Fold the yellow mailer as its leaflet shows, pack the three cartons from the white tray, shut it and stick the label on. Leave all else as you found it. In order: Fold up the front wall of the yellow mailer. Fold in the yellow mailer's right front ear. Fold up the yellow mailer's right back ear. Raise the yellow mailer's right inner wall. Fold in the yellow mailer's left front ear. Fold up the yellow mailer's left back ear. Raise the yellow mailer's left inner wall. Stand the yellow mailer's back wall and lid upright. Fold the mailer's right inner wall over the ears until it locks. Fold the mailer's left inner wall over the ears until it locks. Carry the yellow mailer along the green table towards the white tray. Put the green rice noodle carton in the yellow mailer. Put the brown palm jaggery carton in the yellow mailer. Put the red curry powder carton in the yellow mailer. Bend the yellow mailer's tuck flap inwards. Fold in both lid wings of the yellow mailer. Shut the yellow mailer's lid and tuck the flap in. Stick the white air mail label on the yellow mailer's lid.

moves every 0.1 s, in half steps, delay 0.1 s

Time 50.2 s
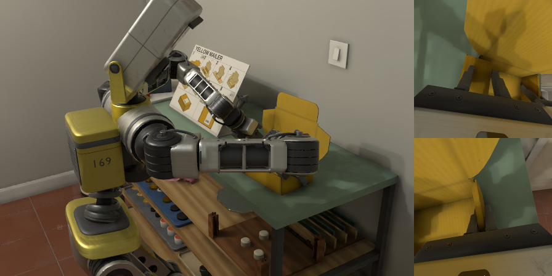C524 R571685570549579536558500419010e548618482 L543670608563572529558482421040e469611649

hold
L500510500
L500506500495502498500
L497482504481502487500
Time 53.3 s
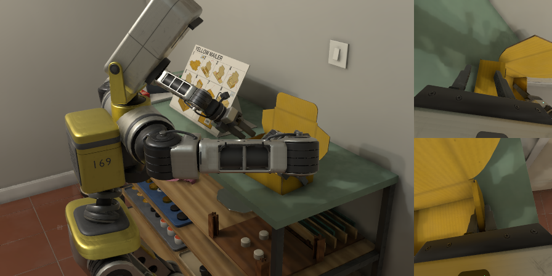C524 R571685570549579536559500419009e548618482 L533670621575566506550449430052e436617662

L524516466
L524508466
L524502466504500503500
L524500466507500505500
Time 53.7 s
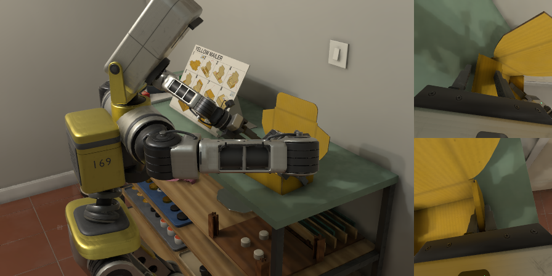C524 R571685570549579536559500419009e548618482 L538673614576564504549446432052e444620660

L525500468511500508497
L519502475514502511500
L514506482520502515491
L507514492527500520500
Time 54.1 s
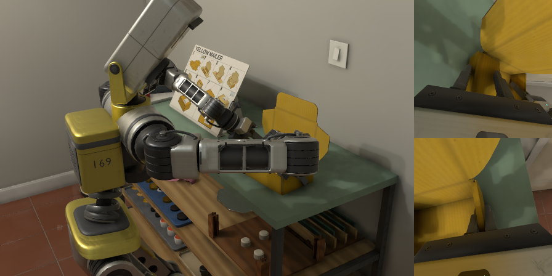C524 R571685570549579536558500419009e548618482 L542673608572569511553457427041e456619657

L502518499531500523497e558472468
L500514500521500516500e538484477
Le514498491
R502508499501500497500
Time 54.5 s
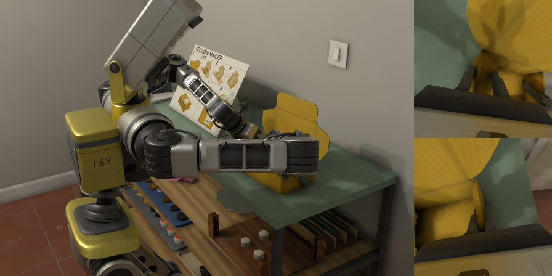C524 R571685570549579536558500419009e548618482 L543675608562574524557478421038e467614651

hold
hold
L502514499511500510500
L502528499524500517496
L502530499524500517497
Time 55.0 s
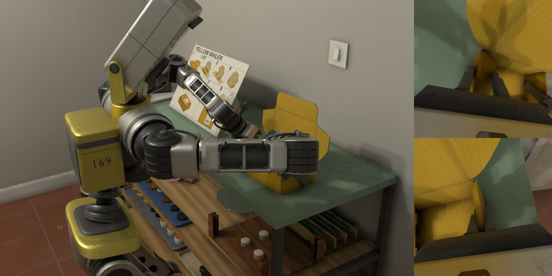C524 R571685570550579536558500419009e548618482 L543677608560575526558482420038e469614649

L499528503519500516490
L496520506511500508492
R501508502 L495510504504502503490
L494500510500500500490
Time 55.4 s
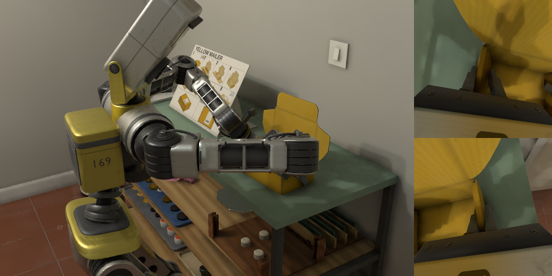C524 R571685570550579536558500419009e548618482 L542681608552576538559500419028e476614644

L494494510498500501490
L495496509500500500490
L498498505501500502492
L499500503501500502493
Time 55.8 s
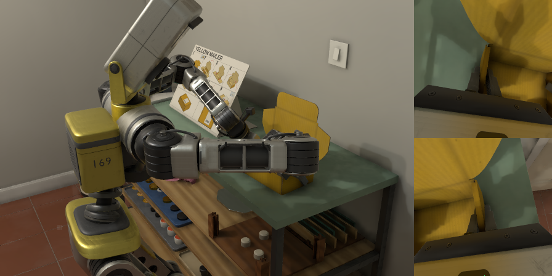C524 R571685570549579536558501419009e548618482 L541681610553577537558499419015e474614646

L502500499502500499494
L502500499502500499495
L502500499500502500495
hold
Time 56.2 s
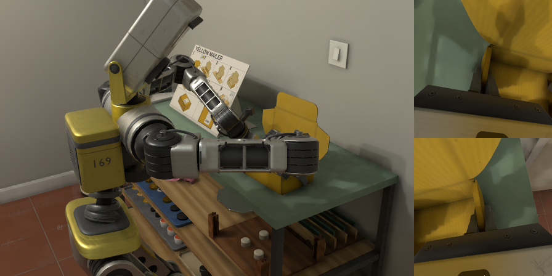C524 R571685570550579536558500419009e548618482 L541681610552577538559500419009e474614646

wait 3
L501498497
L503496496
hold
hold
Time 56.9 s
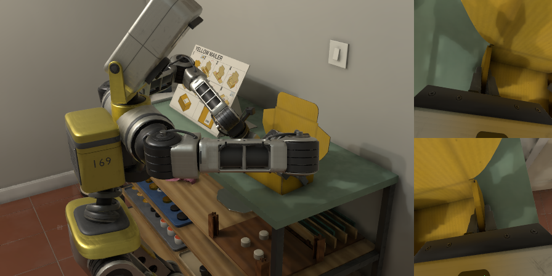C524 R571685570550579536558500419009e548618482 L541681610552577538559501419009e474614645

hold
L500506496499500498507
L500516496
L501526497
L501536497
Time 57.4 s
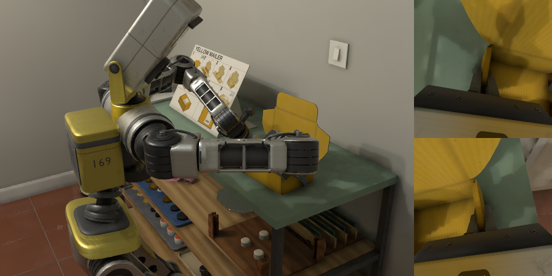C524 R571685570550579536558500419009e548618482 L541682610552576538559500419009e475614645

L501548497
L501552497
L501546497
hold
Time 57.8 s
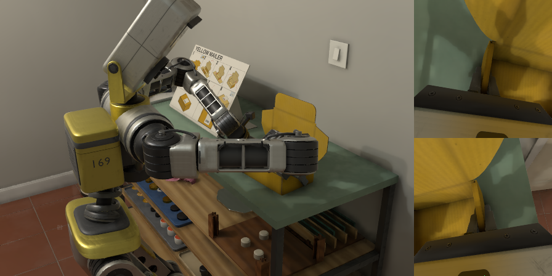C524 R571685570550579535558500418009e548618483 L541685610551577538559500419010e475616645

L502542499
L502540499
L502528499
L502516499
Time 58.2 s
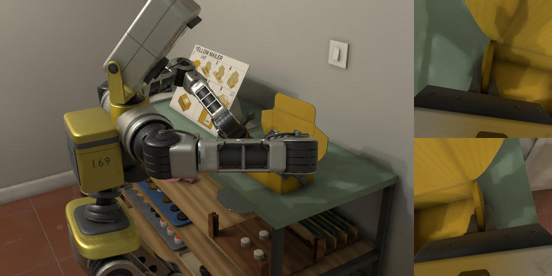C524 R571685570550579535558500418009e548618483 L541685610551578537559500419010e475617645

L502514499
hold
hold
R503504501 L502504499
R500498500 L499492498
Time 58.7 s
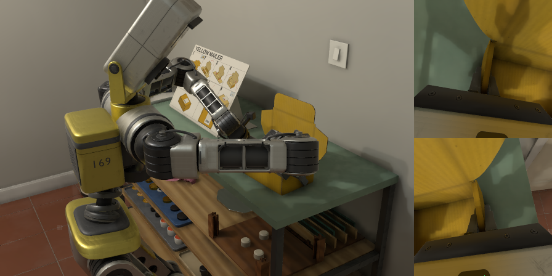C524 R571685570550579536558500418009e548618482 L541685610550578537559500419009e475616645

R485482492502502499500 L488474493502504495500
R464466480502504499500 L473460484501506497500
R446462470500506500500 L457458474499508498500
R435466467500508500500 L449464471499508498500
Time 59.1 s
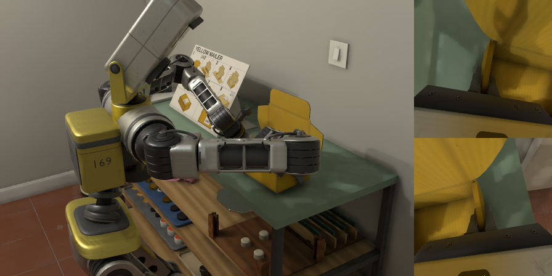C524 R565680567551578535556501417010e548616480 L536679608553577537557500418009e474614646

R432474464500508500500 L445472469499510498500
R432480464498508501500 L446480470499508498500
R441488469498506501500 L452486474497508499500e494488501
R453494476500506500500 L464490480497506499500
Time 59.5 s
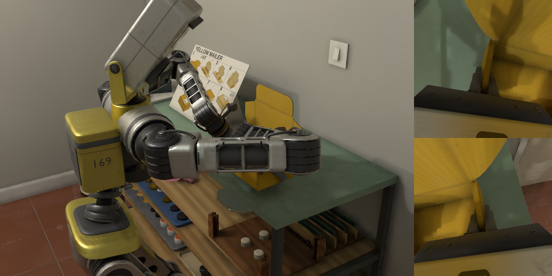C524 R552675560553578533552501414009e548614477 L526674602555577534552500415009e471610648

R473500486 L479496488
R491502495 L493500495
hold
hold
hold
